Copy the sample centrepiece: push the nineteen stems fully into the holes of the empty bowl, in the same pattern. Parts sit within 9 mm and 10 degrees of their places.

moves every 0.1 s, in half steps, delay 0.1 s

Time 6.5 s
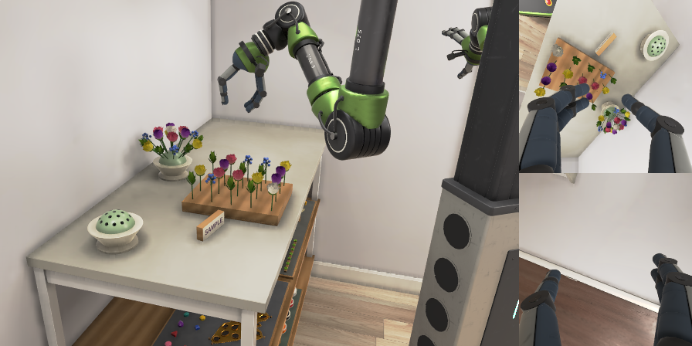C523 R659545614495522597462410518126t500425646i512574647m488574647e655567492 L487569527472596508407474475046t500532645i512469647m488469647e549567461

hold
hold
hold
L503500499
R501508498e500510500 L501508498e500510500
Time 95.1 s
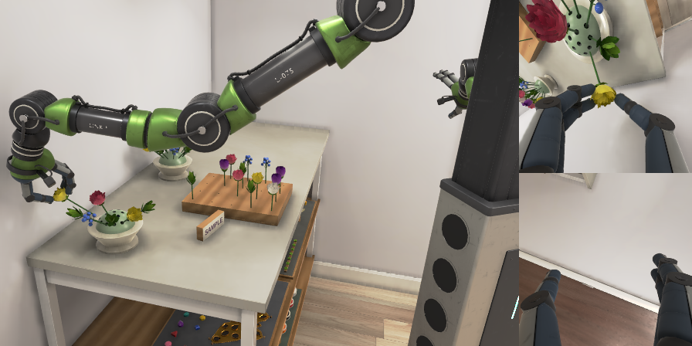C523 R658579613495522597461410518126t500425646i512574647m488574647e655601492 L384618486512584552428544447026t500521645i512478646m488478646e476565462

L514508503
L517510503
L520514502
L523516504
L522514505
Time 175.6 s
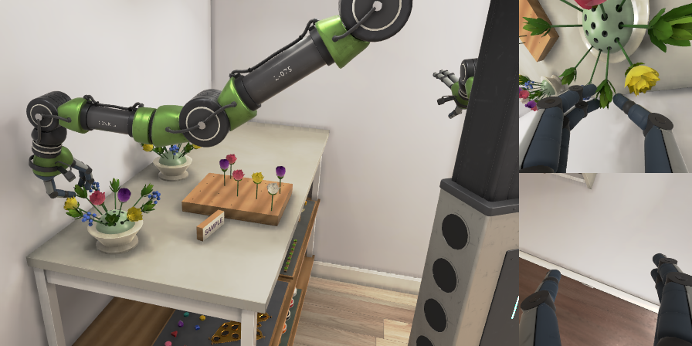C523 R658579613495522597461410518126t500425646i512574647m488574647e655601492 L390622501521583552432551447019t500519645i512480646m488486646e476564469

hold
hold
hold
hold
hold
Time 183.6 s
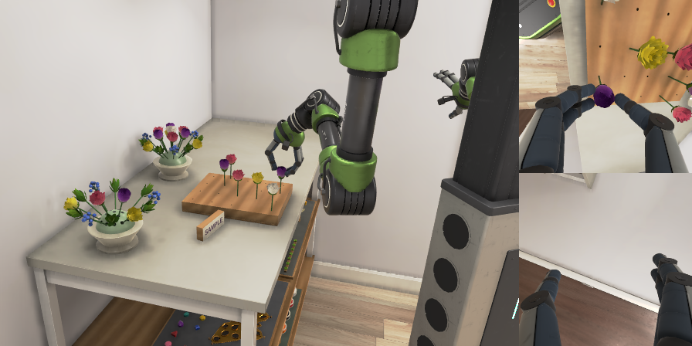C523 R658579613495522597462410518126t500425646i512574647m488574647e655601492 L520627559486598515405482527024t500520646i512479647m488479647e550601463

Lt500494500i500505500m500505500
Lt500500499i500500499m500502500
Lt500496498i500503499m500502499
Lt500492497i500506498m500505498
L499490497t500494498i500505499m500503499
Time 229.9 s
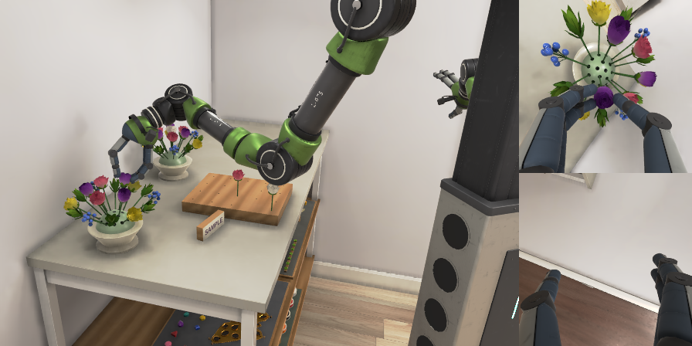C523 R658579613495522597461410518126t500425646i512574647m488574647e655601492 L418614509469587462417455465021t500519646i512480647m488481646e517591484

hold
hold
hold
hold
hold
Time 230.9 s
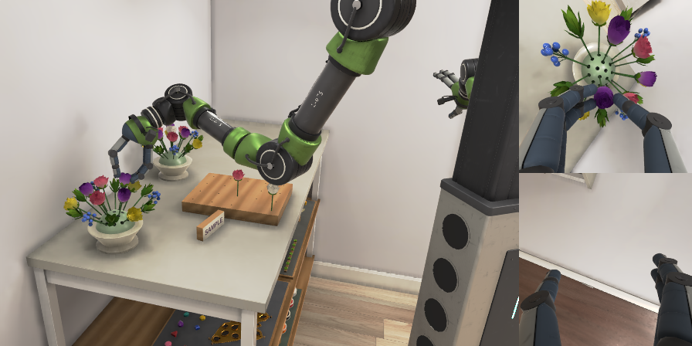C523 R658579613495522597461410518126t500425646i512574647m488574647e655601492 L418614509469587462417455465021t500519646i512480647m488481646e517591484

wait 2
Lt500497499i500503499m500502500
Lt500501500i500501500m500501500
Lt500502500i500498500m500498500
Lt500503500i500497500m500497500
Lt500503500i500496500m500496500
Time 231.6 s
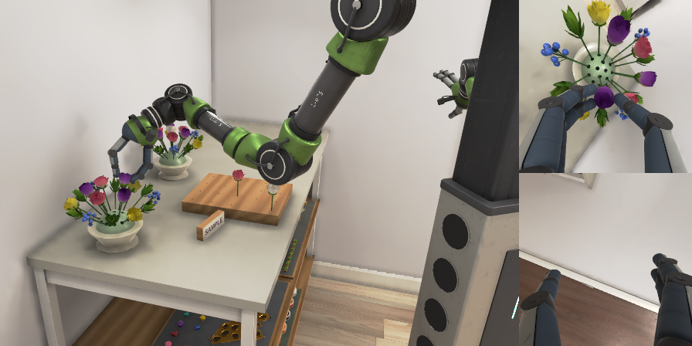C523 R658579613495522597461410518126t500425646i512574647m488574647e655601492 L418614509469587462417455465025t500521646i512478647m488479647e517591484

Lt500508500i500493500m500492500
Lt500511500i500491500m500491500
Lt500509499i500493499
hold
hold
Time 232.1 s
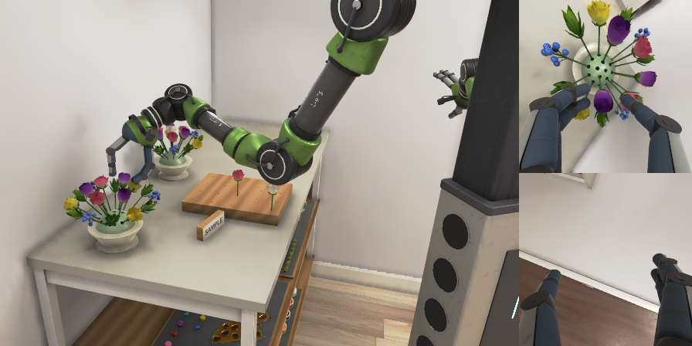C523 R658579613495522597461410518126t500425646i512574647m488574647e655601492 L418614509469587462417455465045t500532645i512469647m488470647e517591484

hold
hold
L505490503
L510476508
L516460516
L522448522
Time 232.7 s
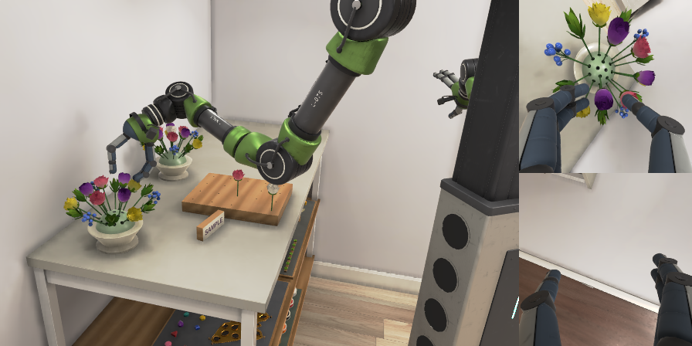C523 R658579613495522597461410518126t500425646i512574647m488574647e655601492 L419611510469587462417455466046t500533645i512469646m488469647e517591485

L535448528504500497500
L552454538507502495500
L575468546514506492500
L593484554519510490500
L608500558524512486500
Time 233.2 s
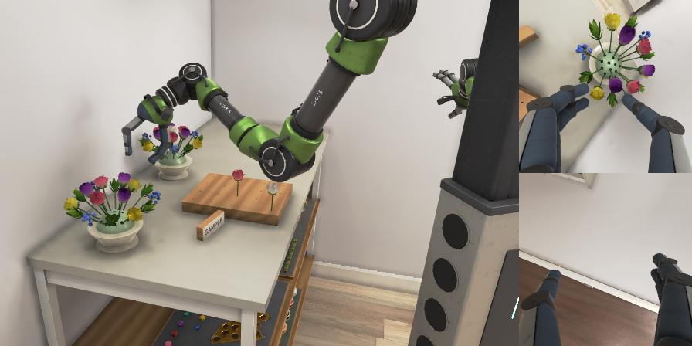C523 R658579613495522597461410518126t500425646i512574647m488574647e655601492 L431602519471591469415461465046t500533645i512469646m488469647e520591487

L614512559527512485500
L614520559527512485500
L612526558527512485500
L612530558528512483500
L613534556529512484500
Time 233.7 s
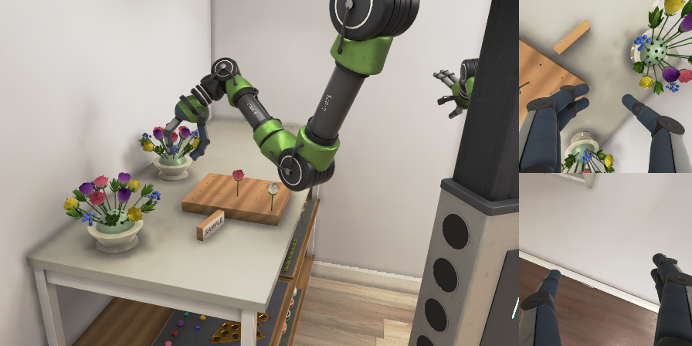C523 R658579613495522597461410518126t500425646i512574647m488574647e655601492 L456607533479597491408478468046t500533645i512469646m488469647e531596483

L610538554529512484500
L607540550528512483500
L597540547525512484500
L586538543523512488500
L571536537519510490500
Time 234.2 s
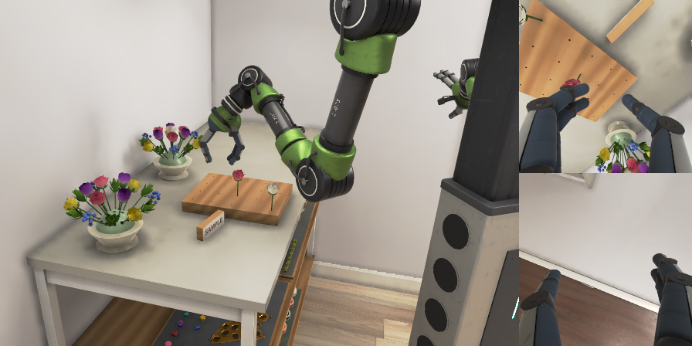C523 R658579613495522597462410518126t500425646i512574647m488574647e655601492 L479616545490599512404494473046t500533645i512469646m488469647e540599476

L559534530517506491500
L540536522511504492500
L521540516507502495500
L509540509
L502536508
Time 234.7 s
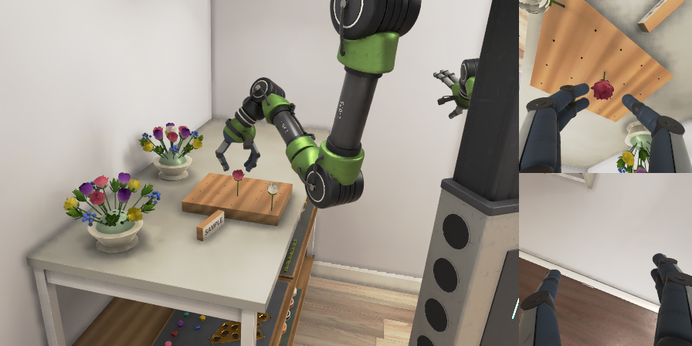C523 R658579613495522597462410518126t500425646i512574647m488574647e655601492 L487624551495598520403500476046t500533645i512469646m488469647e544600472

L500526504
L499514502
hold
hold
hold
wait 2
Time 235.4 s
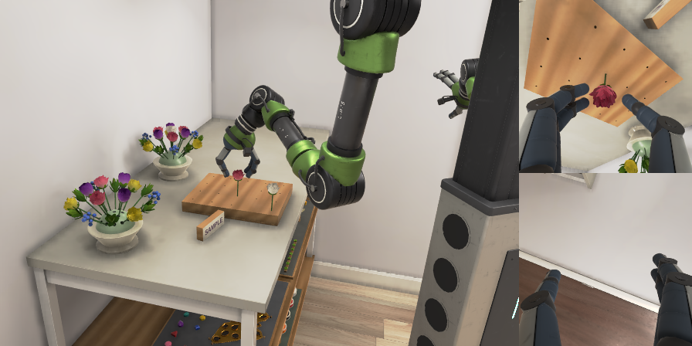C523 R658579613495522597462410518126t500425646i512574647m488574647e655601492 L487628552496598520403501476046t500533645i512469646m488469647e544600471

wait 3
Lt500496500i500505500m500505500
hold
Lt500495500m500506500
Lt500495500i500505500m500506500
Lt500495500i500504500m500506500
Lt500496500i500504500m500506500
Lt500496500i500505500m500506500
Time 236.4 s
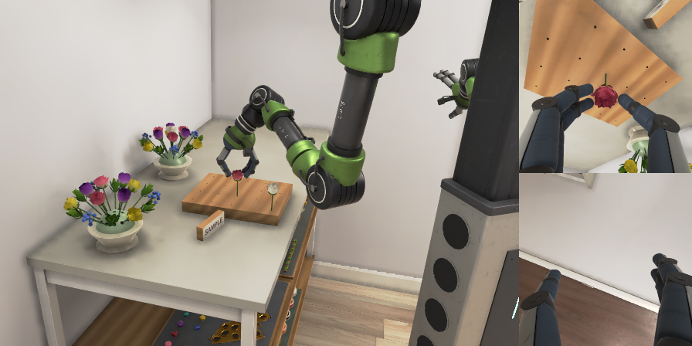C523 R658579613495522597462410518126t500425646i512574647m488574647e655601492 L487628552496598520403501476032t500526645i512476646m488477647e544600471

Lt500501500m500501499
Lt500499500i500501500m500502499
L498500499t500495498i500502499m500504498
Lt500492498m500505499
Lt500494498m500504499
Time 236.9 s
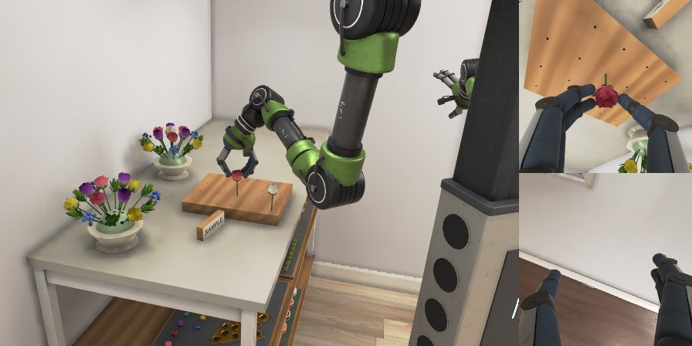C523 R658579613495522597462410518126t500425646i512574647m488574647e655601492 L487628552496598520403501476030t500525645i512478646m488479647e544600471

L501490498t500495499
L502474497m500505499
L501456498i500503499
L501442498
L497434496
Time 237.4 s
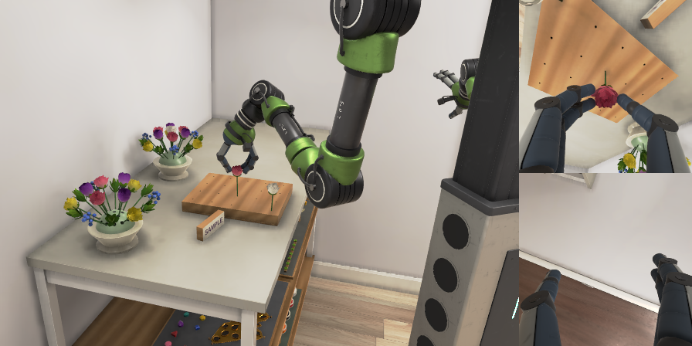C523 R658579613495522597462410518126t500425646i512574647m488574647e655601492 L487623552495598520403500476030t500525645i512477646m488479647e543600472

L492426489499500502500t500495499
L479424477499500506500
L462424458497500510500
L443432438497500514500t500494499
L428440423495500518500
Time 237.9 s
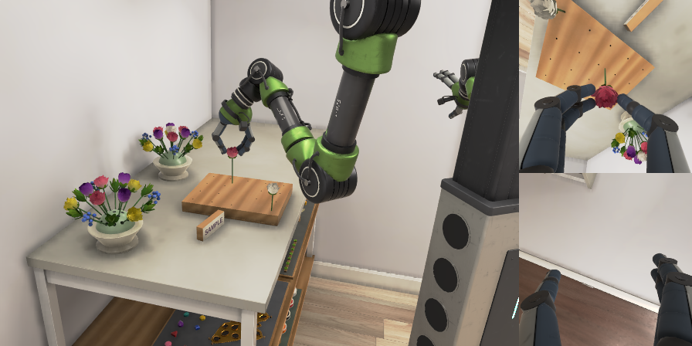C523 R658579613495522597462410518126t500425646i512574647m488574647e655601492 L481606546491598519403495476029t500525645i512478646m488479647e540599476

L420452417496500520500i500503499
L416460412495500522500t500494498i500504499m500506498
L413468413495500522500
L412476412493500521500
L412482412493500521500
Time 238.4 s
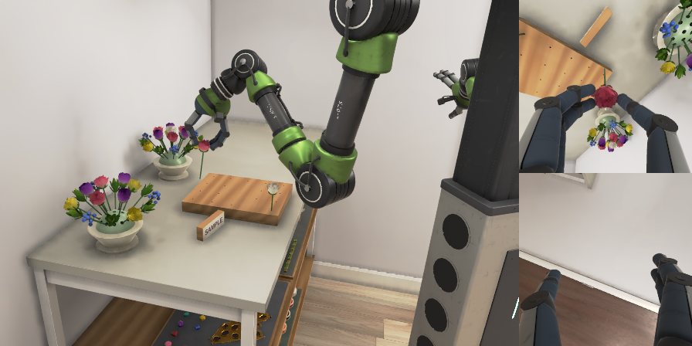C523 R658579613495522597462410518126t500425646i512574647m488574647e655601492 L464598529477596516404481477029t500525645i512478646m488479647e539599472

L412488412495500522500
L412494412495500522500
L412502415496500520500
L419512423496498519500
L427522434496498516500
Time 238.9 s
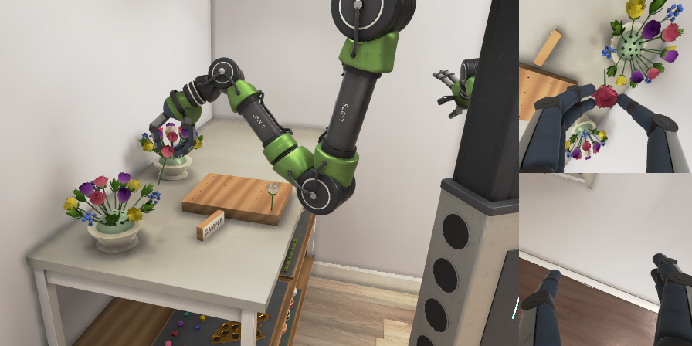C523 R658579613495522597461410518126t500425646i512574647m488574647e655601492 L442597508462592512409465478029t500525645i512478646m488479647e539600466

L440530451498500512500
L455536466498500508500
L469536478
L479532488
L488524493
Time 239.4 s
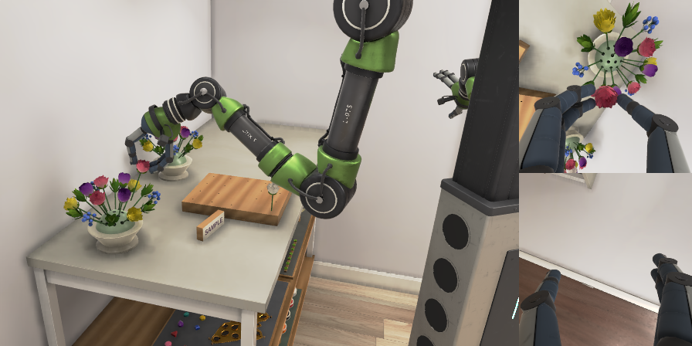C523 R658579613495522597461410518126t500425646i512574647m488574647e655601492 L431604501457590511411460479029t500525645i512478646m488479647e540600464

L497512498499500502500
hold
hold
L502498497
hold
hold
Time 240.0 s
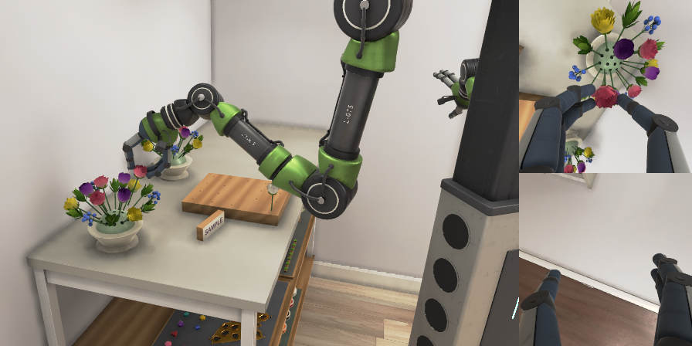C523 R658579613495522597461410518126t500425646i512574647m488574647e655601492 L431606501456589510411459479029t500525645i512478646m488479647e540600464

hold
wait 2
L497498494
L491500491
L490506490
L490512490
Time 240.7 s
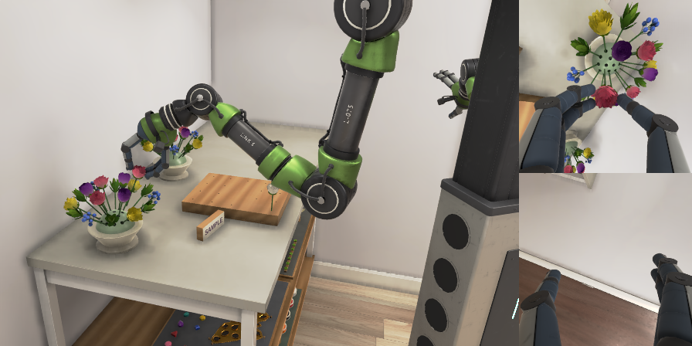C523 R658579613495522597461410518126t500425646i512574647m488574647e655601492 L429606500456589510411459479029t500525645i512478646m488479647e540600464

L493514492
L494514494
L495512497
L495512497
L493516496
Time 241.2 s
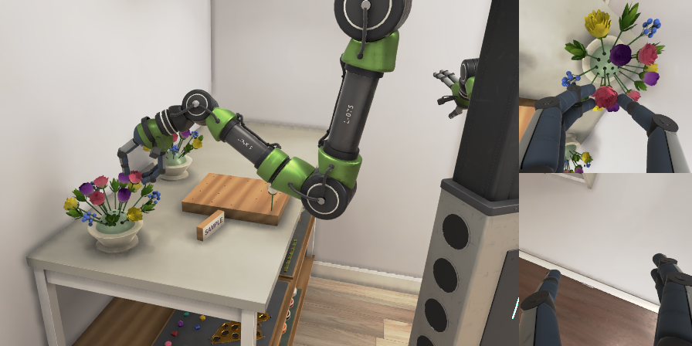C523 R658579613495522597461410518126t500425646i512574647m488574647e655601492 L427609499456589510411459479029t500525645i512478646m488479647e540600463

L493520496
L491522495
L491522495
L496516495
hold
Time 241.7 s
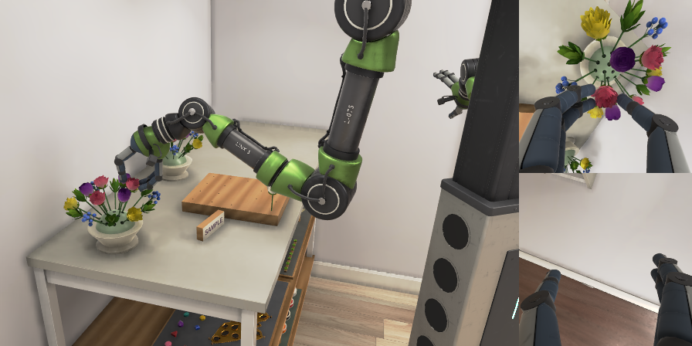C523 R658579613495522597461410518126t500425646i512574647m488574647e655601492 L426614498456589510411459479029t500525645i512478646m488479647e540600463

L501500498
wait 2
Lt500497499i500502499m500503499
Lt500499500i500501500m500501500
Lt500501500i500498500m500498500
Lt500503500i500497500m500497500
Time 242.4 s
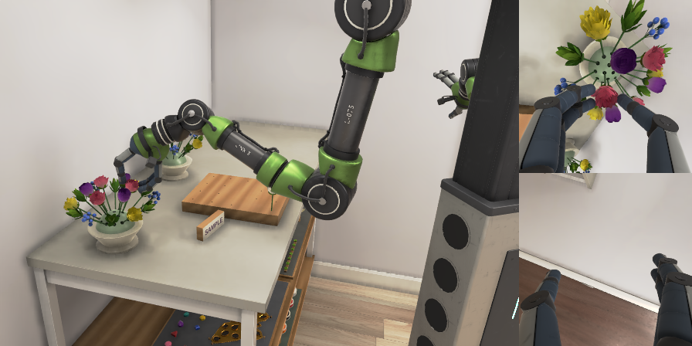C523 R658579613495522597461410518126t500425646i512574647m488574647e655601492 L425614498456589510411459479030t500525645i512477646m488479647e540600463

Lt500504500i500496500m500496500
Lt500506500i500494500m500491500
Lt500504500i500494500
hold
Lt500501500m500498500
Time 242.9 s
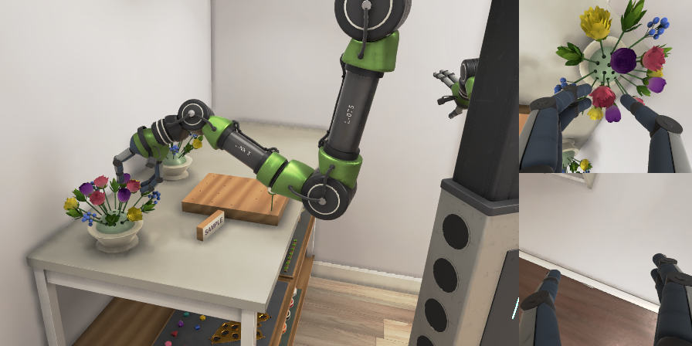C523 R658579613495522597461410518126t500425646i512574647m488574647e655601492 L425614498456589510411459479042t500531645i512471646m488471647e540600463

hold
L505490498
L512476495
L522460494
L529448493
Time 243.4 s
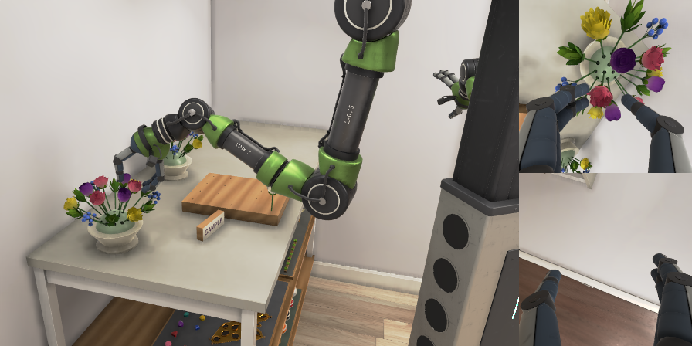C523 R658579613495522597461410518126t500425646i512574647m488574647e655601492 L426612498456589510411459479045t500532645i512469646m488469647e540600463

L545448498499502497500
L562454507498506495500
L585468520496512491500
L603482532493516487500
L617496540491518483500
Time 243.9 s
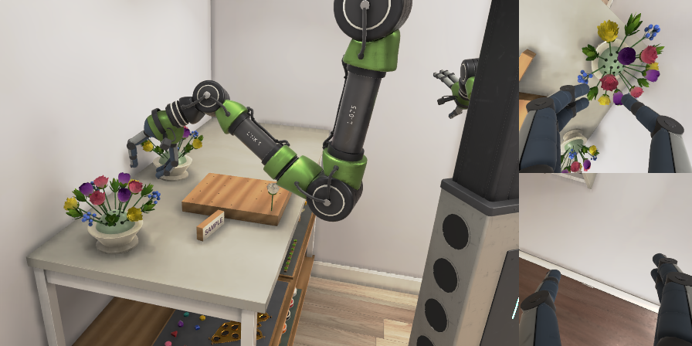C523 R658579613495522597461410518126t500425646i512574647m488574647e655601492 L439603500459591511409461483045t500532645i512469646m488469647e546601461

L622506545492518482500
L622516547491520479500
L621520549491520479500
L620524548491522479500
L620528548490522481500
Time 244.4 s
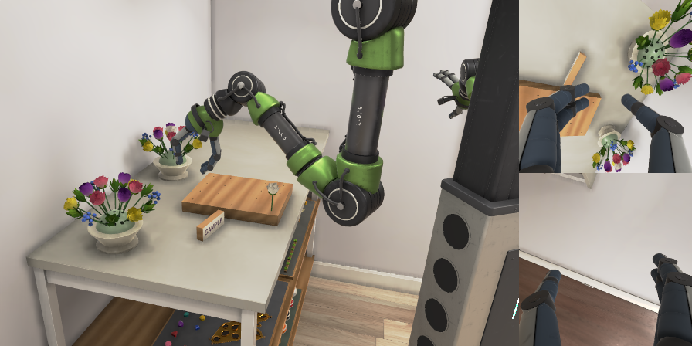C523 R658579613495522597462410518126t500425646i512574647m488574647e655601492 L466605510474596509404474499045t500532645i512469646m488469647e553601456

L619530550492522482500
L619534550493520480500
L616534551493520480500
L612536549493520480500
L601536545492518482500
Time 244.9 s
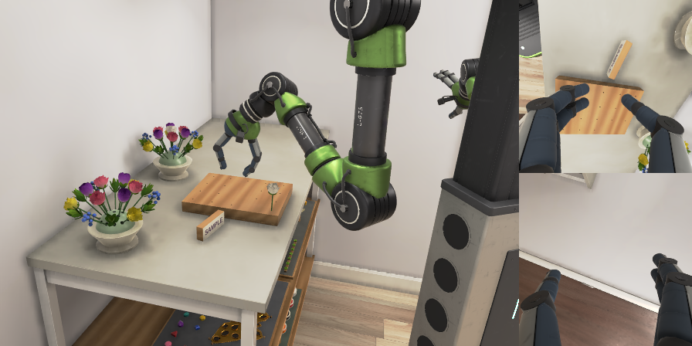C523 R658579613495522597462410518126t500425646i512574647m488574647e655601492 L492612521488599505402487516045t500532645i512469646m488469647e555600450

L588534540493516484500
L574532532494512485500
L561532527495510488500
L545536518498508492500
L526538510
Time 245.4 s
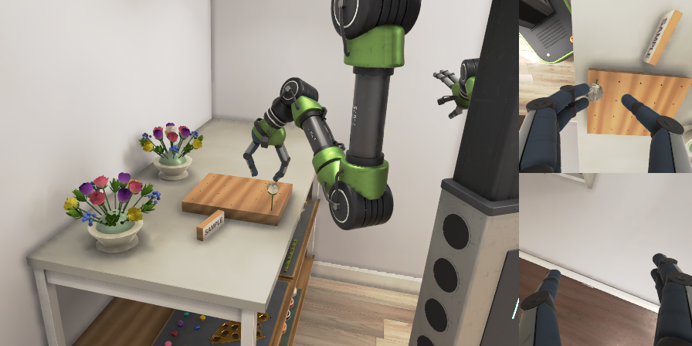C523 R658579613495522597462410518126t500425646i512574647m488574647e655601492 L510620529499600500404499527045t500532645i512469646m488469647e553600450

L512540502
L504536500
L501528498
hold
hold
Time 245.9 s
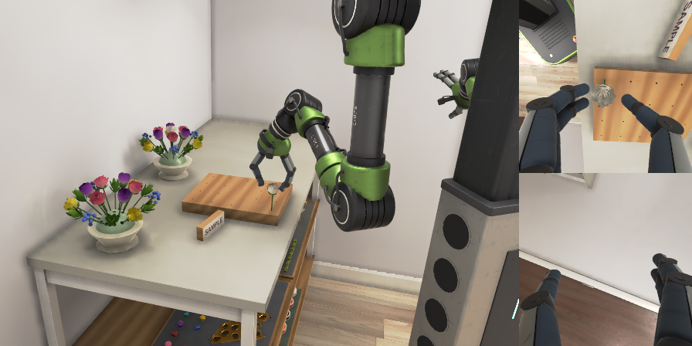C523 R658579613495522597462410518126t500425646i512574647m488574647e655601492 L512628530500600500404500528045t500532645i512469646m488469647e554600447

hold
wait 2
Lt500495501i500504501m500505500
L501500498
Lt500495500i500504500m500505500
Lt500494500i500505500m500505500
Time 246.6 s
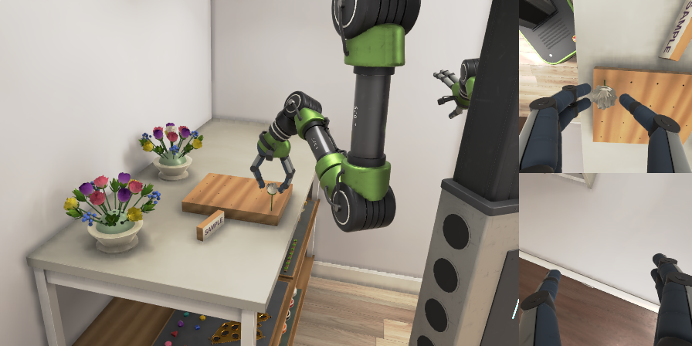C523 R658579613495522597462410518126t500425646i512574647m488574647e655601492 L512628530500600500404500528038t500528646i512472647m488473647e554600447

Lt500494500i500506500m500505500
Lt500494500m500506500
Lt500498499i500501499m500502499
Lt500495498i500503499m500504499
Lt500492497i500505498m500505498
hold
